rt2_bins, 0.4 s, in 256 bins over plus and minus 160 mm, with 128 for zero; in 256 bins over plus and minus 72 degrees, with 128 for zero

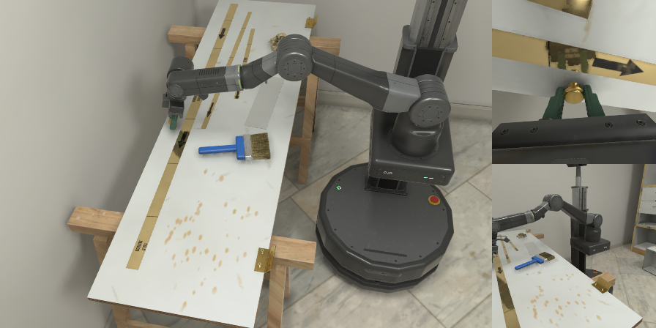R 120 -816 760, 8 -26 -96, 95 31 0, 31. Camera 1179 -291 1876, -62 -16 -76, -20 98 -4

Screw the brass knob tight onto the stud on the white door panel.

0 128 128 128 128 128 99 255
